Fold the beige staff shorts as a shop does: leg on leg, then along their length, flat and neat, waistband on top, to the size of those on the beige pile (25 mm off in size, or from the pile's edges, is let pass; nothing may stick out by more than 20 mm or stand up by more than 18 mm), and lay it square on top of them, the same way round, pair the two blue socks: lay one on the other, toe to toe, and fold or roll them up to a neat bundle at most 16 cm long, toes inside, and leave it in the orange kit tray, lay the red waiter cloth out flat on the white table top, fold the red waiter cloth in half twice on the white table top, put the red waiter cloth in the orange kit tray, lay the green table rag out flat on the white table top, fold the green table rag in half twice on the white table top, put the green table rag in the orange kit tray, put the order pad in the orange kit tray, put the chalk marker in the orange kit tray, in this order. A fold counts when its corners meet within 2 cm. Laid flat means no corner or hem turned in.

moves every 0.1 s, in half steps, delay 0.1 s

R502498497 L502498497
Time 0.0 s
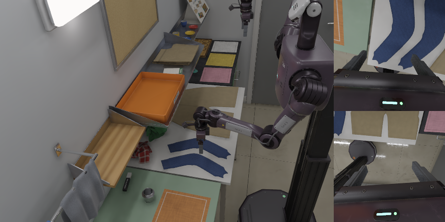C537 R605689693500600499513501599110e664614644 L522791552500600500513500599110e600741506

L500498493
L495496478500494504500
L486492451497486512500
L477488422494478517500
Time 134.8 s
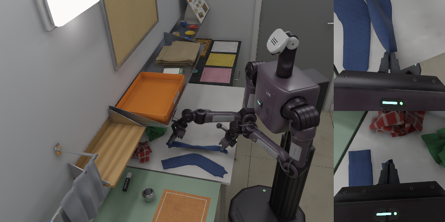C537 R476815589445582488479500598003e596782598 L554816568473593526569500572004e631783496

R491498469 L492498467
R494498468 L492500467
R494498468 L492500467
R494498468 L493500465
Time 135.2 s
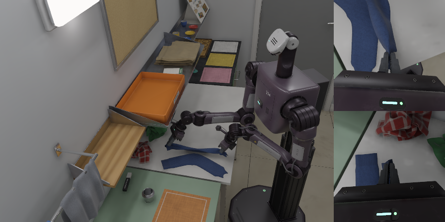C537 R474815582444582488479500598003e594782599 L552815561473593526569500572004e635783496

R492498467 L492498467
R493500470 L493498470
R496498483 L497500482
hold
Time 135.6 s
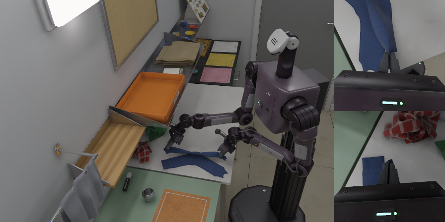C537 R472815575444582488479500598003e590781600 L550815554473593526569500572004e639782497

R503498499
hold
hold
hold
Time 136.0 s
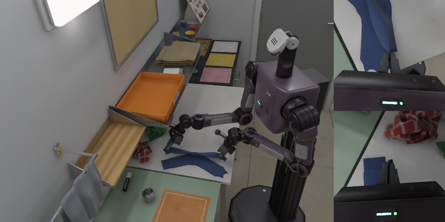C537 R472815575444582488479500598003e590781600 L550816553473593526569500572004e640782498

hold
L500500500
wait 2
L503498499
hold
R502498497 L501498498
R498500487 L498502487
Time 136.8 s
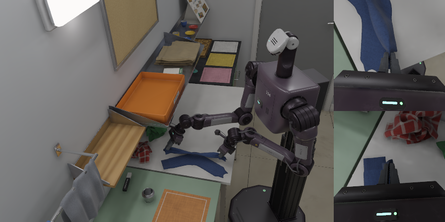C537 R472815575444582488479500598003e590781600 L550816554473593526569500572004e639782498

R495504478 L494504475498500499500
R494506472501500498500 L495506471498500496500
R495508471 L493508470496500495500
R494510475499500497500 L494514475496500495500
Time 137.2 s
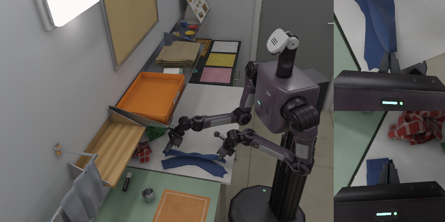C537 R471816571445583489479500598003e588781599 L548816549474593525569500572004e641782499

R497518482500500496500 L497518479495500497500
R497520482500500496500 L499520483495500497500
R497522482500500496500 L496522483495500497500
R497522482500500496500 L496522483496498495500
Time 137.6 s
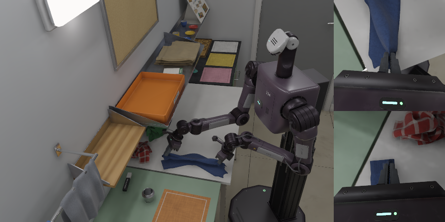C537 R469820566447584489479500598003e584780598 L547820544478595521569500572004e640782499

R496520483502500497500 L497522482498498496500
R498522485502500497500 L498524485498500496500
R498524487 L500524488497500498500
R500524488 L499524490497500498500
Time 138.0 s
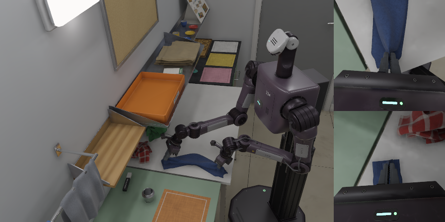C537 R468825562450586490479500598003e581779596 L546826541481596519569499572004e640782502

R500524488499500497500 L499522490497500498500
R500518493 L500518493
R499512497 L500512496498500499500e493500515
L503506499e493500512
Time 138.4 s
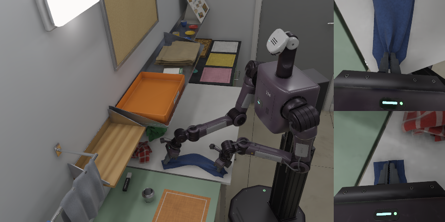C537 R467830560451587490479500598003e580778594 L545831539482597517569500572004e640782503

Le497500505
hold
hold
R502502501500500500540 L503502499500500500540
R503502502500500500540 L502502501500500500540
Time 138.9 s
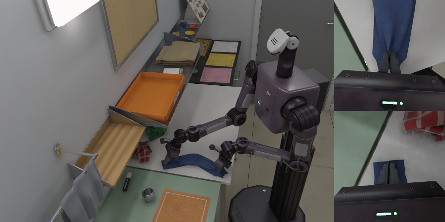C537 R467831560451587489479500598003e579777594 L545832539482597517569500572004e639782504

R504502500500500500540 L502500501500500500540
R503502499500500500540 L503500499500500500540
R502502501500500500536 L501502498500500500539
R502500501
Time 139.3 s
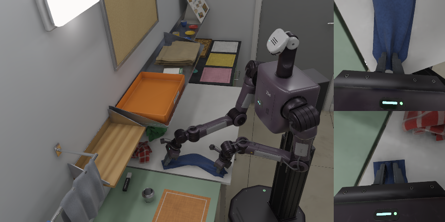C537 R467831560451587489479500598025e580778594 L545832539482597517569500573021e639782504

hold
hold
R504490500 L504492500
R509476501502500501500 L504480500503500502500
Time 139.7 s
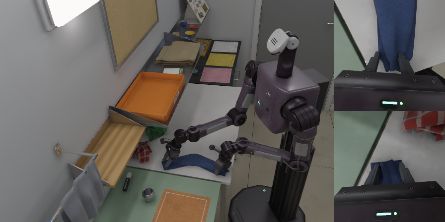C537 R467831560451587489479500598047e580778594 L545832539482597517569500572046e639782505

R512466503501500503500 L504470500504500505500
R515462502500500504500 L507466500504500505500
R515462502 L507466500504500505500
R512462503499500502500 L506466499504500505500
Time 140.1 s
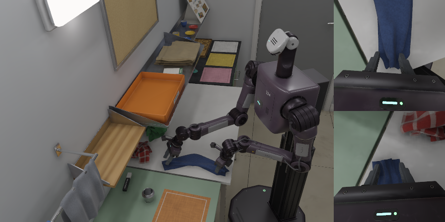C537 R470825560450586489479500598047e583779596 L546826539480596519569500573046e641782503

R511472502499500502500 L503474499
L503488499502500501500
hold
hold
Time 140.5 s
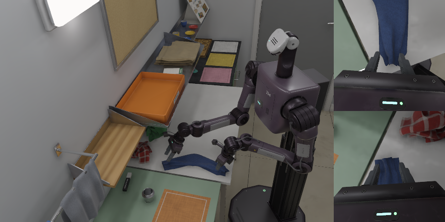C537 R471820561449585489479500598047e584780597 L547821539478595521569500572046e642782502

hold
hold
R521492501507492497503 L502490482501492503500
R539486501511486493504 L502482463501484503500
R548484502514484492500 L502480454501480503500
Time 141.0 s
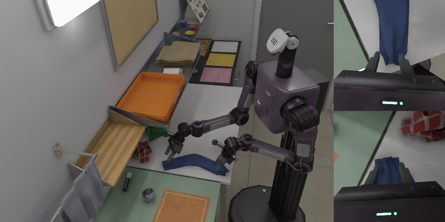C537 R473819561450586489477498597047e585780598 L546820537477595521567500574046e643781501

R548486502514482492507 L503482453502480504500
R546488502512482491500 L502482454502480504500
R545488504514484490500 L501480456501478503500
R543486503514484490500 L501480456501478503500
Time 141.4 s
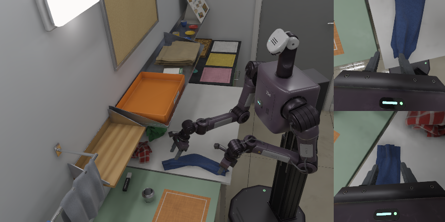C537 R483816561456590492464490593054e587781604 L547816527471594519555500583046e646781499

R544486501512482491504 L501480453501480503500
R546486502514482492500 L502482454502480501500
R543486503514484492500 L502482459502482501500
R527492502509490494500 L503488476501488503500
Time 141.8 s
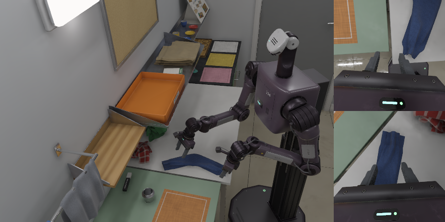C537 R492813562463593497451484586058e588781610 L547812517467593514541500591046e648780496

L503496492
R503498499500500500503 L501500498
R516494501504496498500 L501492484500494500500
R536490503510488492500e492498514 L502484466502486501500
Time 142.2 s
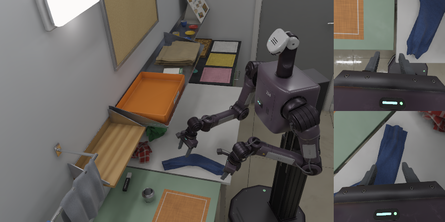C537 R496812562466594499447482583061e588781612 L547811513466593513536500593046e649780496

R541496502509480489500 L500484458501482503500
R536506499506476487500 L496488457501482503500
R532512498506474487500 L492486455499484502500
R529514499503474488500 L492486455499486502500
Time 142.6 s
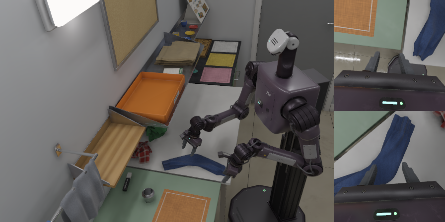C537 R503812562473596500435482574061e589781613 L546808505463592509524500597046e649780495

R531516500503474488500 L492488455501486503500
R533514499504474486500 L491488457501484503500e485504502
R533512499504474486500 L493488458499484502500e482504491
R532512498504474486500 L492488455499486502500e484504495
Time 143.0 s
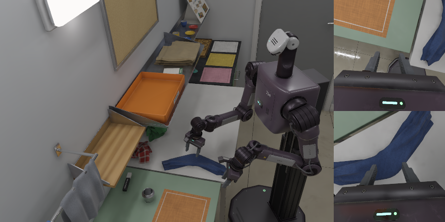C537 R510816562483599498420487558061e594782609 L544805495461592505513500599046e647781495

R531514500506474487500 L492488455501486503500e484504499
R532514501503474488500 L492488455501484503500
R532514501503474488500 L492488455499484502500
R532514501504476486500 L495488459499486502500
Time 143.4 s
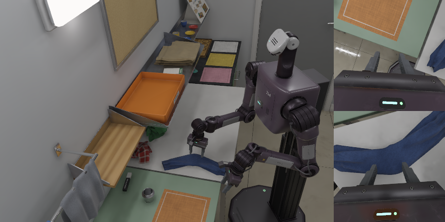C537 R516819561493600499409494541061e597783606 L542803485459591501502500600046e643782495

R522520502504484490500 L496492472499490502500
R511528502 L499496490
R503532502
R503532502
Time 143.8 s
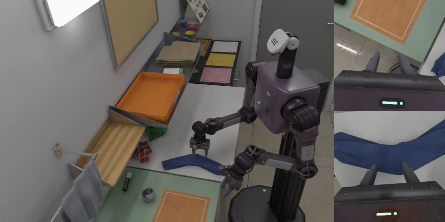C537 R521824562500600500404500529061e599783605 L540801479458591498494500600046e641782493

R503524502
R502518501
R502514501
R503512499
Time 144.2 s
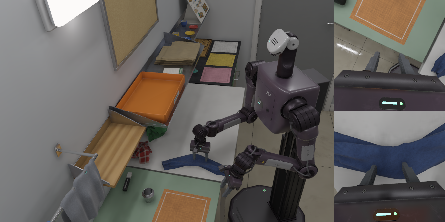C537 R521829562500600500404500529061e600783605 L540801479458591498494500600046e641782493

R502512501
R502512501
hold
R502502501
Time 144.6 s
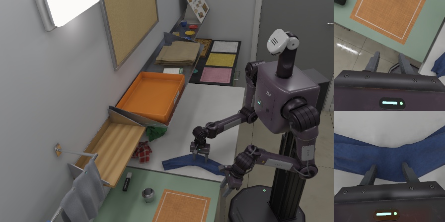C537 R521832562500600500404500529061e600783605 L540801479458591498494500600046e641782493

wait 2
R502504501
R502504501500500500490
R502504501500500500490
R502504501500500500490
hold
R502504501500500500490
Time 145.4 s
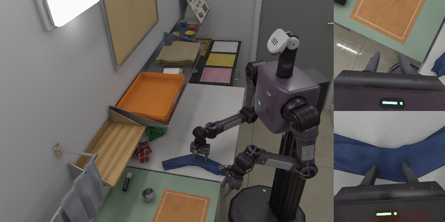C537 R521832562500600500404500529051e600783605 L540801479458591498494500600046e641782493

hold
R502504501500500500497
hold
R502504501500500500490
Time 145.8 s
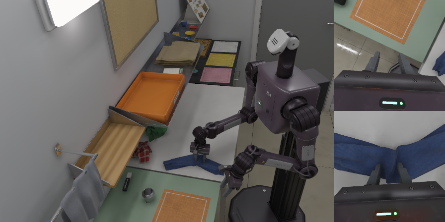C537 R521832561500600500404500529039e600783605 L540801479458591498494500600046e641782493

R503504502500498500490
R503504502500498500490
R503504502500500500490
hold
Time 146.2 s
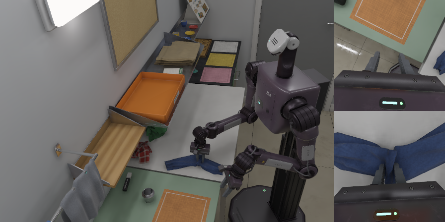C537 R521832561500600500404500529019e600783605 L540801479458591498494500600046e641782493

hold
R501504503500500500490
R501504503500500500490
R503504502500500500495
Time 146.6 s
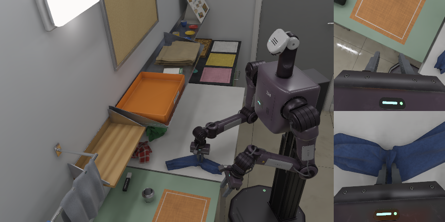C537 R521832561500600500404500529009e600783605 L540801479458591498494500600046e641782493

R503504502500500500495
R503504502501500498495
hold
hold
hold
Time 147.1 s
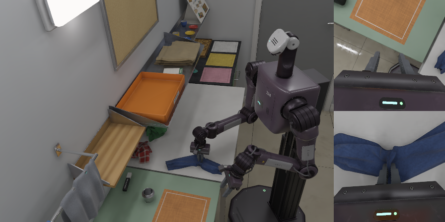C537 R521832561500600500404500529007e600783605 L540801479458591498494500600046e641782493

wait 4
R501486503501498506500
R499466502503496511500
R497456501504496512500
R497454501503496511500
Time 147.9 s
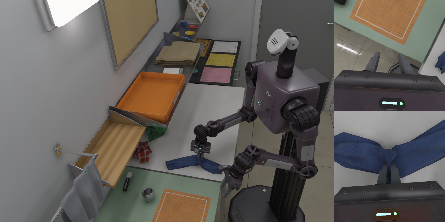C537 R521828562495600502404495527007e600783607 L540801479458591498494500600046e641782493

R497454501503496511500
R497454501503496514500
R490454501503492518500
R485454502502488520500
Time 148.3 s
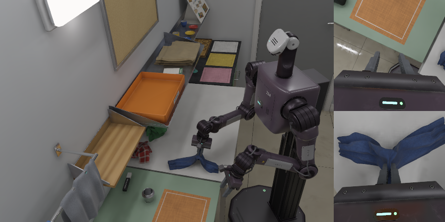C537 R520818562485599504404484523007e598783613 L540801479458591498494500600046e641782493

R480454502502486520500
R479454503502486523500
R480454502502486523500
R482454503501488522500
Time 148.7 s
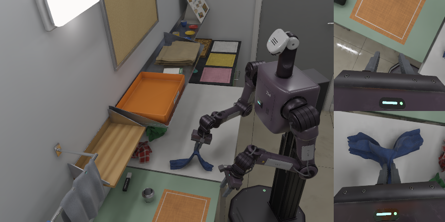C537 R515808562469595503406469512007e595781620 L540801479458591498494500600046e641782493

R481454500501488522500
R481454500502486523500
R482454503502486523500
R482454503502486523500
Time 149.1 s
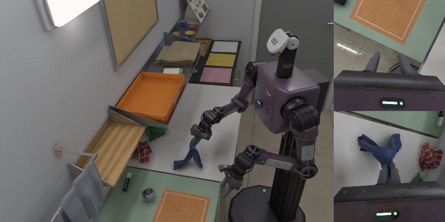C537 R510798562453588501412453503007e591779627 L540801479458591498494500600046e641782493

R479460503501488522500
R476466504498488518500
R476468504497488517500
R477468502497490520500
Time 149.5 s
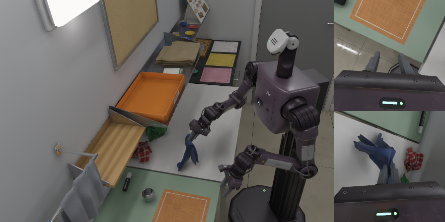C537 R505790563441581496419441495007e588776634 L540801479458591498494500600046e641782493

R477466502497490520500
R476466504497488520500
R478468505497488520500
R478468505497490520500
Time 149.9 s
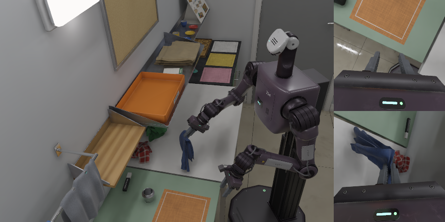C537 R500783564431571489429430490006e587774639 L540801479458591498494500600046e641782493

R479466503498490518500
R480468502498490518500e504496509
R488480500e506500506
R497492501500498504500e500498504
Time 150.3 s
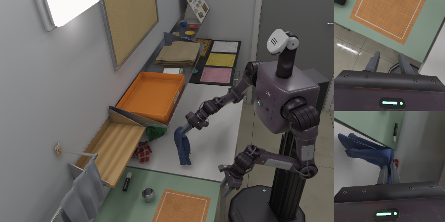C537 R495776564424562483439422486006e587771643 L540801479458591497494500600046e641782493

Re497496505
hold
hold
hold
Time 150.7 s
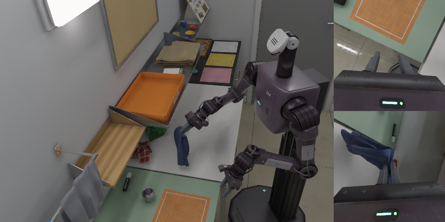C537 R494776565423561482440421486006e587771644 L540801479458591497494500600046e641782493

hold
R502500501
hold
hold
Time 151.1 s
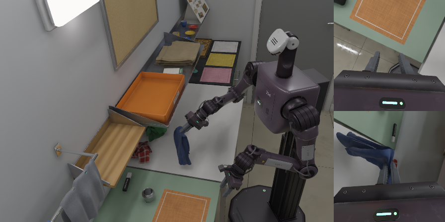C537 R494776565423561482440421486006e587771644 L540801479458591497494500600046e641782493

hold
hold
hold
hold
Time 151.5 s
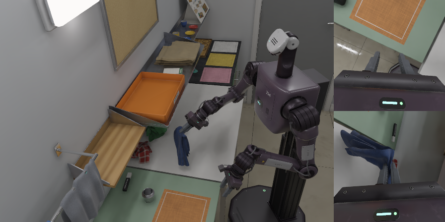C537 R494776565423561482440421486006e587771644 L540801479458591497494500600046e641782493

hold
hold
hold
hold
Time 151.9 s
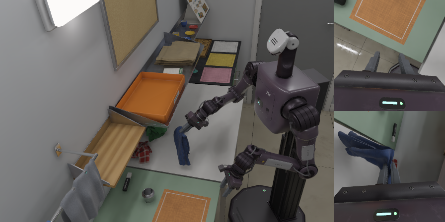C537 R494776565423561482440421486006e587771644 L540801479458591497494500600046e641782493

hold
hold
hold
hold
hold
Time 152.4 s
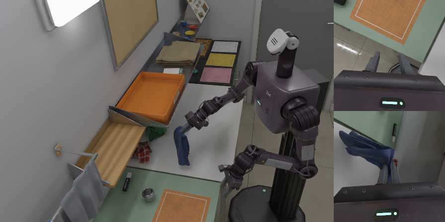C537 R494776565423561482440421486006e587771644 L540801479458591497494500600046e641782493

hold
R506510501
R508524503
R508530503
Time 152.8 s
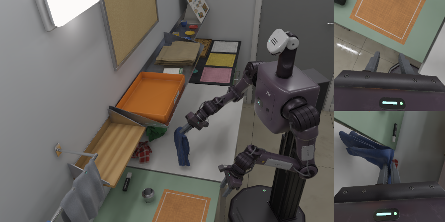C537 R495778565423561482440421486006e587770645 L540801479458591497494500600046e641782493

R510528504
R517526506
R526524507
R531522507
